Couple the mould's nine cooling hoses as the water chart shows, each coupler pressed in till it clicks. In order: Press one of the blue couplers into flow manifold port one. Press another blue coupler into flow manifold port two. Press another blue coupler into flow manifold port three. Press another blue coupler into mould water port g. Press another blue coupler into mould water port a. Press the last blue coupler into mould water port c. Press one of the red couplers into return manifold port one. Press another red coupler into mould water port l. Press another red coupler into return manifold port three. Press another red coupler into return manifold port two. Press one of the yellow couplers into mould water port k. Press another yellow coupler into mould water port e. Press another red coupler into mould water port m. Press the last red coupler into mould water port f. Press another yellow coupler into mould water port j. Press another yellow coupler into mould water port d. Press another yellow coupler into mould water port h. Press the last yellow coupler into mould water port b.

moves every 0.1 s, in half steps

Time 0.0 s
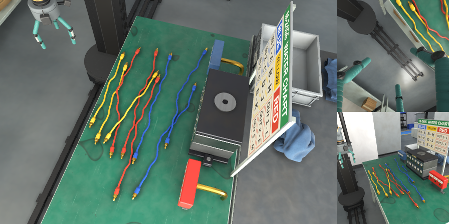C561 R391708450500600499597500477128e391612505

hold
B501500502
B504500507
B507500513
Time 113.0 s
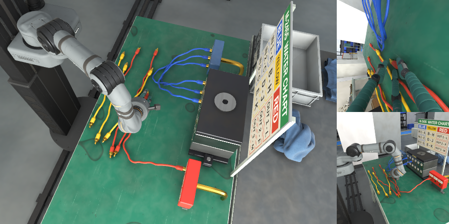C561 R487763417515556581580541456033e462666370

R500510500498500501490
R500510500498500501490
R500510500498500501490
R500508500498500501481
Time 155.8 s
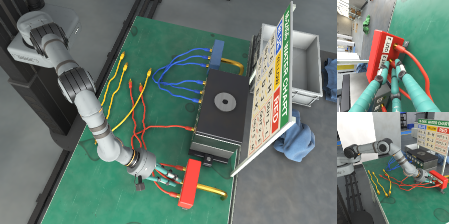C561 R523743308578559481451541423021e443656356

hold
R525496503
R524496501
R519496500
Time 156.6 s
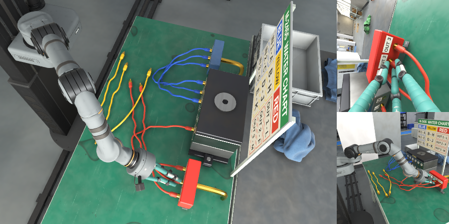C561 R523743308579558481452541422021e442656355

hold
hold
R497498502500498500515
hold
hold
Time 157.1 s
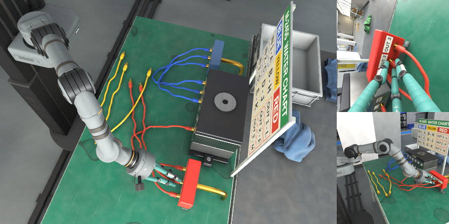C561 R523742308579558482452541422026e442656355

hold
hold
hold
hold
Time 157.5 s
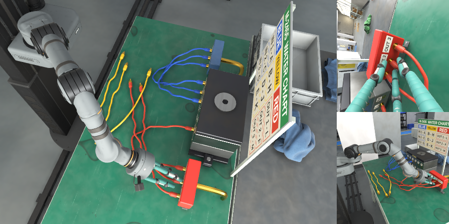C561 R522742308579558482453541422036e442656355

R498496501
R494492501
R486484504
R477476505
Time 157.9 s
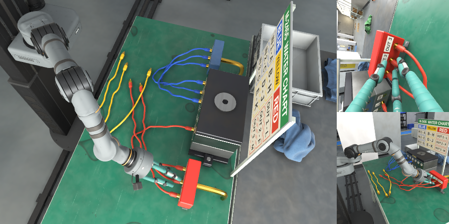C561 R520740309579558482452541422036e441654355

R468472509
R460470508
R457470510502500499500
R457472510
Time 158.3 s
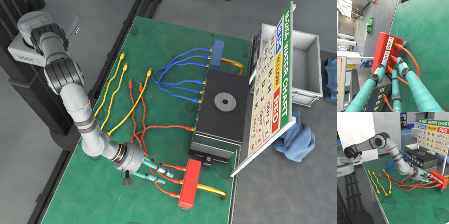C561 R512734311580557481452541422036e436645356

R468480509
R480488506500500500500
R491494501
R498498501
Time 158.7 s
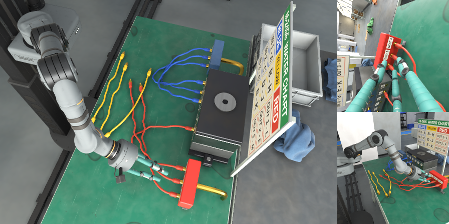C561 R508731312580557481452541423036e433641356

R500500500
hold
R499502503500498500500
R497502514500494500500
R494504528500490500497
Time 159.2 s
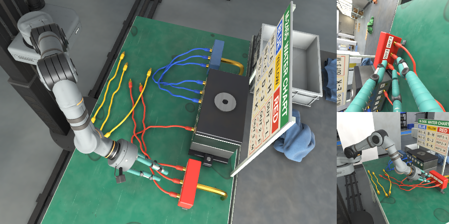C561 R508731313580557483454541422036e433641356

R490508551500482500500
R487512574500474500500
R484514591500466500500
R483516601502462499500
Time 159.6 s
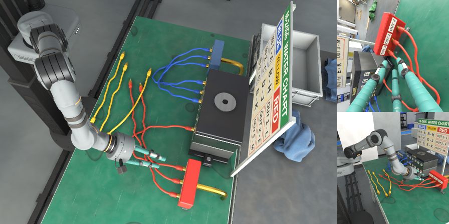C561 R505733328582557497468541414033e432640356

R480518604502462499500
R482518606500462500500
R482518606500460500500
R483518608503460501500
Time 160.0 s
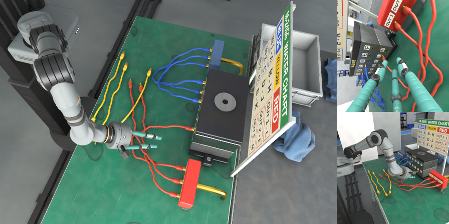C561 R501737350580557519493541409033e432640355

R482518606503460501500
R480516604500462500500
R482516606500462500500
R483516608501460502500
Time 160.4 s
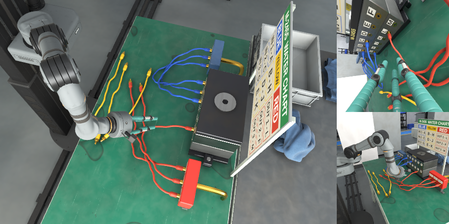C561 R496740372572557540518541411033e436642357

R480518604501460502500
R481518602500462500500
R482516603500462500500
R482516606501462502500
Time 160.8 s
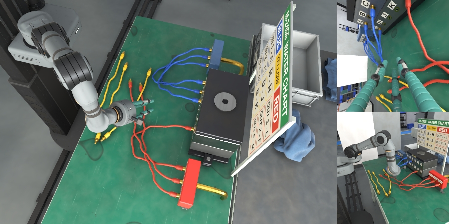C561 R492744395557557559543541419033e443644361

R480516604501462502500
R480516604500462500500
R481518602500464500500
R481520602500464500500
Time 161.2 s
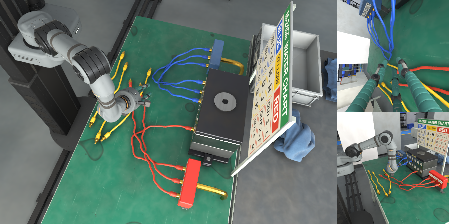C561 R488748417539557572563541434033e455647369

R483522593500466500500
R484524581501470502500
R489518559501478502500
R493512538500486500500
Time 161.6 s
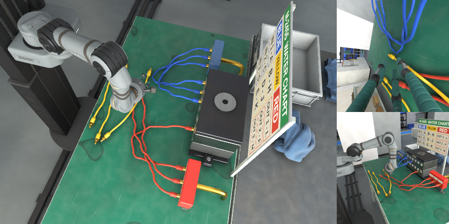C561 R485752434522557579576542450033e465652379

R496506517
R498502504
hold
hold
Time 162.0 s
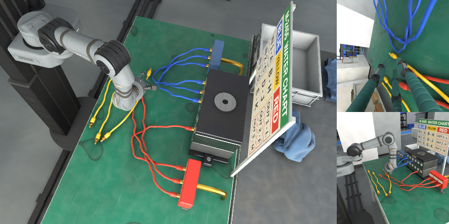C561 R484753437520557580577541452033e466653380

R501498502500504500500
R500498507500510500503
R500500514500518500500
R498500520500526500505
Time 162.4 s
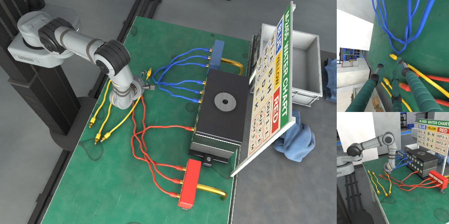C561 R484753438526557578573541446036e466652380

R496502524500532500500
R496502524500536500500
R497500525500536500500
R498502523501534502504
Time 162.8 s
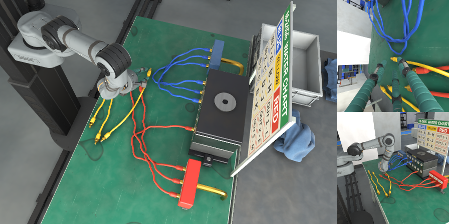C561 R484753443545557569557541429038e467656380

R500504519501526502500
R503504512500516500500e516530514
R503504508500510500500e523518521
R505504504500508500500e526514538
